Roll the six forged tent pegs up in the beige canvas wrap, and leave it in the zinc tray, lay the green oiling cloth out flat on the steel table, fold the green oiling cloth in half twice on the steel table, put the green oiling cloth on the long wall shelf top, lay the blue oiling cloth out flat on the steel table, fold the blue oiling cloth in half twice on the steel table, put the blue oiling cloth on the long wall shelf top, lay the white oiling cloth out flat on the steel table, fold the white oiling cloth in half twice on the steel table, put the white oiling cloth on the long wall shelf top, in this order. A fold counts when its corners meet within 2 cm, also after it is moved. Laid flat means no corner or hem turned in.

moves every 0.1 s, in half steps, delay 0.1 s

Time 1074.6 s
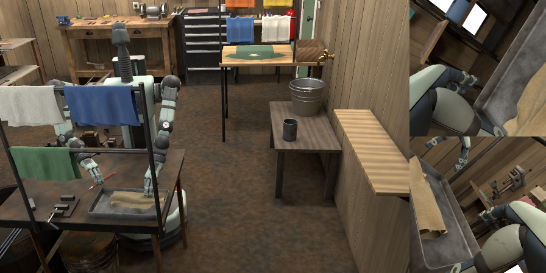C528 R372727574529588463554453430081t514490603i517588605m503590605r489590602e322638634 L434725555497599489533511594081t513510603i518415605m503410605r490410602e455640641

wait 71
Lt499500500i500497499m500501500r500501500
L500498504503500501500t499499501i500499500m500502500r500502500
L501498506t500497501i499500500m500501500r500502500
L502498508t500489503i500506501m500505500r500504500
L500500509500498500500t500497501i500501500m500502500
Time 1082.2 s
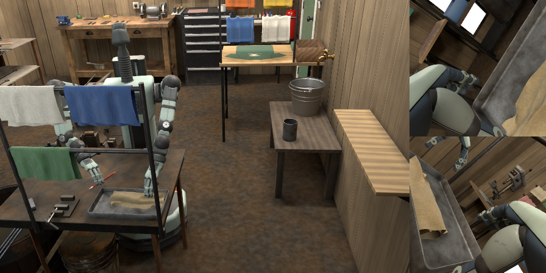C528 R372727574529588463554453430081t513490603i517588605m503590605r489590603e322638634 L434725555497599490533510594081t513508604i517415605m503412605r490412602e455640641

L500500509502498499500t500498500i500501500m500504500r500504500
L500500509i500499500m500501500r500503500
L500500509502498499500t500493501i500504501m500502500r500505500
L502500508t500499500i500502500m500502500r500503500
L500502509502498499500t500497500i500502499m500505500r500504500
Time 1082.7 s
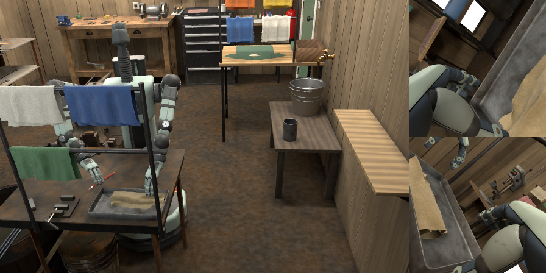C528 R372727574529588463554453430081t513490603i517588605m503590605r489590603e322638634 L434726557498600492532509594072t513501605i518419606m503416605r490419602e455639641

L500504509t500499499i500501499r500504500
L500504509503498501500t500498499i500502499m500505500r500505500
L502502508t500497500i500504500m500505500r500504500
L500502509t500496500i500505500m500505500r500504500
L500504509502500499500t500495500i500505500m500505500r500504500
